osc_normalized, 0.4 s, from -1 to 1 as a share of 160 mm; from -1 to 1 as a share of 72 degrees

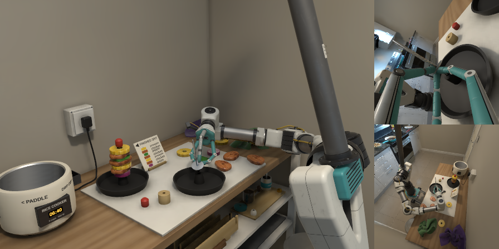R 572 -94 911, -44 85 -29, 13 -26 -96, 0, tips 0 -8 199, 4 3 199, -4 3 199. Base. Camera -104 776 1411, 61 -73 -31, -77 -63 -4

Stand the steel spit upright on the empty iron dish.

[-0.013, 0.004, -0.051, 0.000, 0.000, 0.000, 0.95, 0.000, 0.000, 0.000, 0.000, 0.000, 0.000, 0.000, 0.000, 0.000, 0.000, 0.000, 0.000]
